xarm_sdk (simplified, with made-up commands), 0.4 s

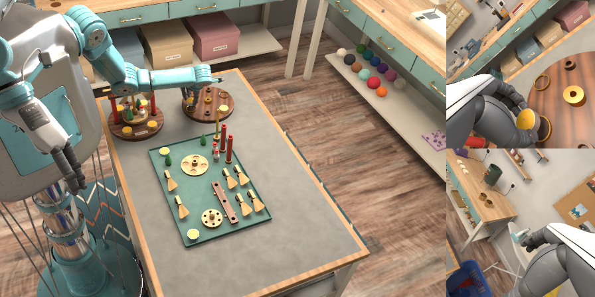R 440 -115 614, 0 0 -100, 100 -8 0, 96, tips 15 -12 123, 21 106 124, 4 106 125. L 41 641 72, 0 0 -100, 97 -25 0, 32, tips 15 -23 125, 24 -71 125, 7 -70 125. Base. Camera 966 -324 1208, -42 54 -73, 76 65 4
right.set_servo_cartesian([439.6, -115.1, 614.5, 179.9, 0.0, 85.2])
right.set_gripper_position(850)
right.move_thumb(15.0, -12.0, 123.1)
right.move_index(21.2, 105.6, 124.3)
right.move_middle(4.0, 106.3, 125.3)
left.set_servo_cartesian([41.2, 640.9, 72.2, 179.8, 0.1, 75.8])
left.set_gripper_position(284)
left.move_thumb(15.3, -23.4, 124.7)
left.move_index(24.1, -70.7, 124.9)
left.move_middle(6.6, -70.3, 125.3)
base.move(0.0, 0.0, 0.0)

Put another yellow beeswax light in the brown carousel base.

right.set_servo_cartesian([439.6, -114.9, 614.5, 179.9, 0.0, 85.2])
left.set_servo_cartesian([42.3, 641.1, 53.0, 179.8, 0.1, 75.7])
left.set_gripper_position(152)
left.move_thumb(16.1, -30.9, 122.9)
left.move_index(23.6, -67.0, 124.1)
left.move_middle(6.5, -66.4, 124.3)
base.move(0.1, -0.2, 0.0)
